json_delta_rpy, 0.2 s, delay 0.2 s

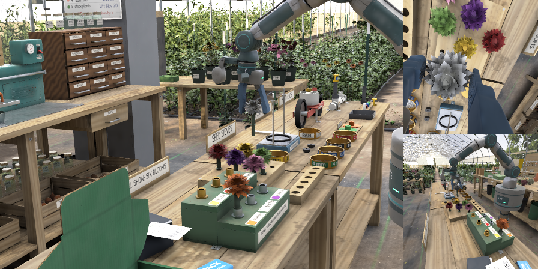R 611 -332 249, 9 -4 -100, 92 -37 9, 76. Base. Camera 642 1566 613, 6 -97 -23, -100 -6 -3

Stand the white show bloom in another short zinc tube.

{"arm": {"position": {"x": 3.0, "y": 47.9, "z": 0.6}, "grip": 0.83}}
